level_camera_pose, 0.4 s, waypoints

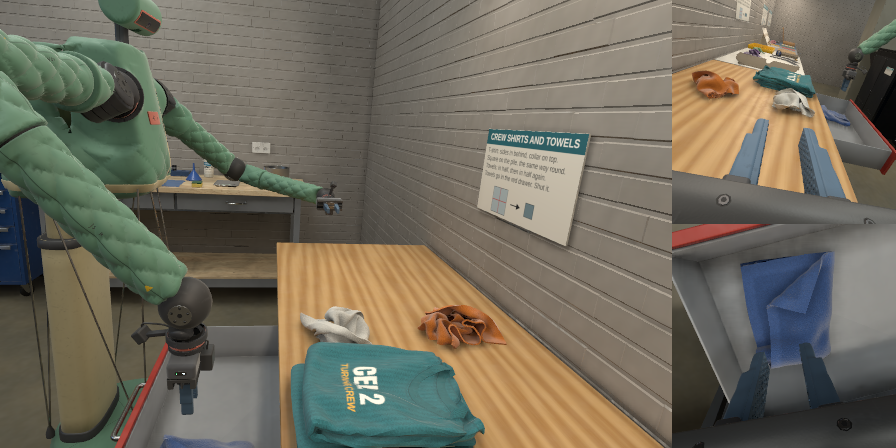R -242 524 656, -2 100 9, -14 -9 99, 30. L 11 357 1645, 17 7 -98, -98 0 -17, 30. Base. Camera 1387, 2 24 97, 100 -7 0
R440631414498600509486491599030 L503589661517507402402500483030 B500500500

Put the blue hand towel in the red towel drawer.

R439637420499600507510493599035
